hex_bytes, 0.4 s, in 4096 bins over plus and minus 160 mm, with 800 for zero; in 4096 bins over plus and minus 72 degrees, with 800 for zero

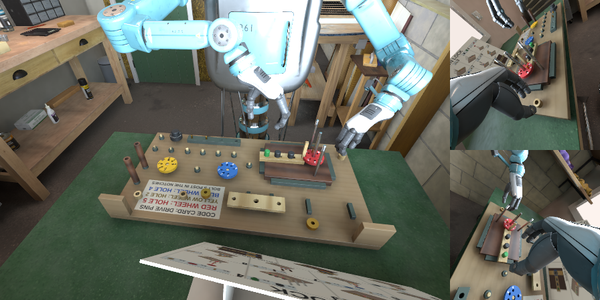R 95 336 499, 0 100 -1, 85 -1 -53, 63, tips 15 8 125, 24 86 125, 6 86 125. L 345 441 495, -5 100 -3, 86 6 50, 29, tips 15 -25 124, 24 -69 125, 6 -68 125. Base. Camera 1306, -2 66 75, 100 3 0

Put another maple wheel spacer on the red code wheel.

6E755E8C37F780382457180080080080080080080080080083980587E7FC7FF7E0B39800800800800800800800800800800800800
